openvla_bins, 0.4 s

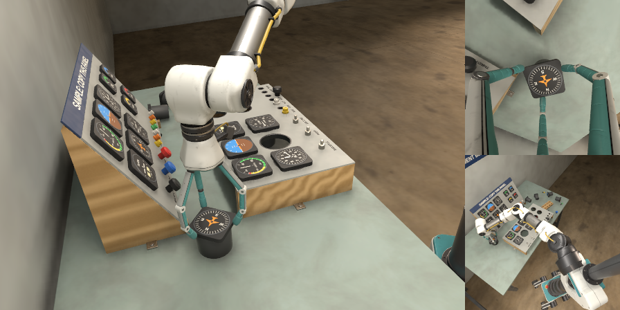R -46 134 772, 8 85 53, 36 47 -81, 91, tips 0 -51 199, 45 27 200, -45 27 200. Base. Camera 1392, -8 -85 -53

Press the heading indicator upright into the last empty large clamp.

130 90 115 128 137 133 109 128 140 125 114 120 124 142 120 123 128 128 128
